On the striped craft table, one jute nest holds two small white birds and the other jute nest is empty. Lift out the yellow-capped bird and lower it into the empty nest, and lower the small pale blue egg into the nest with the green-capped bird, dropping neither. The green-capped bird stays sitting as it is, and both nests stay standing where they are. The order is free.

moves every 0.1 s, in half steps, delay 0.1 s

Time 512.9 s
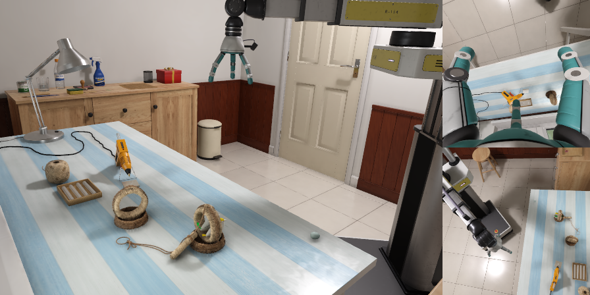C519 R511538559500600500491500400142t500418647i571541647m429541647e536477560

hold
R501500493499504503500t500504500i497498500m503498500
R505500481497512503500t500507500i494497500m506497500
R509500457494528507500t500510500i491495500m509495500
R515498430493544509500t500510500i491495500m509495500
R520498406490558511500t500509500i491495500m509495500
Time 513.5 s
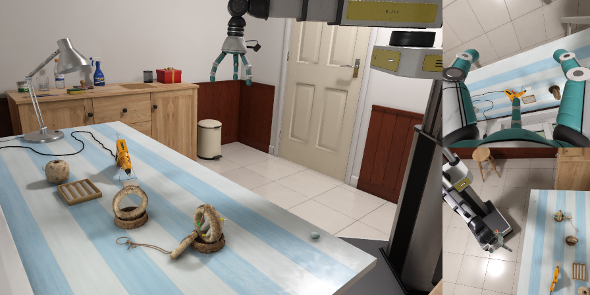C519 R513538550495600498472496404127t500428647i562536647m438536647e541477554

R526496389486568513500t500507500i491495500m509495500
R526496380483574512500t500505500i491495500m509495500
R527494377481576511500t500505500i491495500m509495500
R527492377478576510500t500506500i491494500m509495500
R527490377474576509500t500507500i491494500m509494500
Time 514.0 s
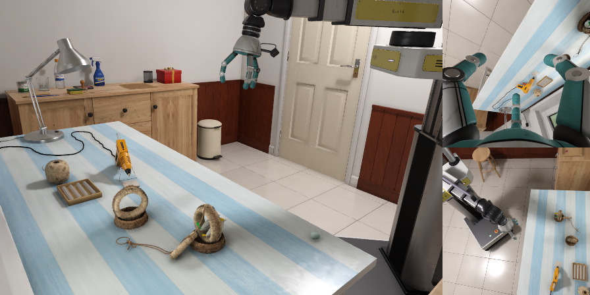C519 R520537519481598491421479442101t500438647i549528647m451528647e556477532

R525488378471576508500t500508500i491494500m510494500
R525488378470574506500t500508500i490495500m510494500
R525488378467572505500t500508500i490494500m510494500
R527486377465572504500t500508500i489494500m510494500
R525484378464572503500t500508500i489494500m510494500
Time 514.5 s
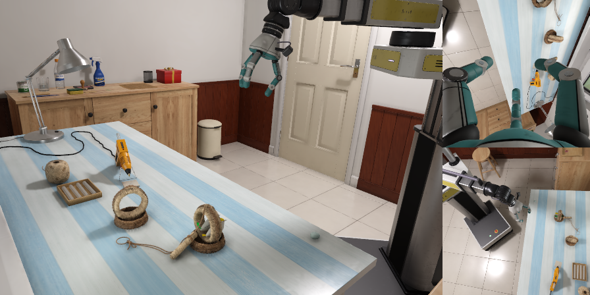C519 R526534486466592483406467511071t500450647i535520647m465520647e570477509

R525482378461570502500t500509500i489494500m511494500
R525482378459568500500t500510500i490494500m511494500
R526480380456568499500t500511500i495497500m507496500
R526480389458562499500t500511499i495497499m505497499
R521482404462552499500t500512499i496498499m504498499
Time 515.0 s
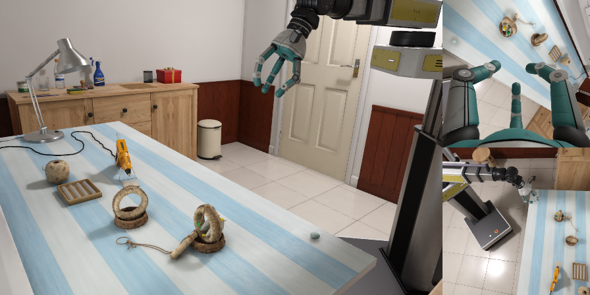C519 R533529454452585476433482572043t500465647i523513647m477513647e581477485

R516486426469540498500t500512500
R509490450478526499500t500504499i493496498m507496498
R506494473488514498500t500513495i479488490m520488490
Rt500501500i500500501m500500501
Rt500503499i498499499m502499499
